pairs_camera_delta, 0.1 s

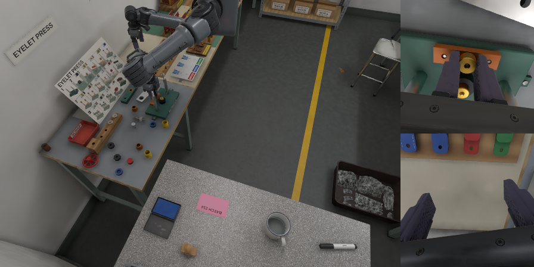R -392 -574 1596, 3 56 83, -12 82 -55, 94. L -271 -220 1447, 4 56 83, 39 -77 51, 23. Base. Camera 1919, -4 -56 -83

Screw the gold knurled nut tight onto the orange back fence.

R: position x=+0 y=+0 z=+0 | L: position x=+0 y=+1 z=-1 rotation rx=+0.9 ry=+15.3 rz=+22.5 grip=-10 | base forward=+0 left=+0 turn_left=+0.0
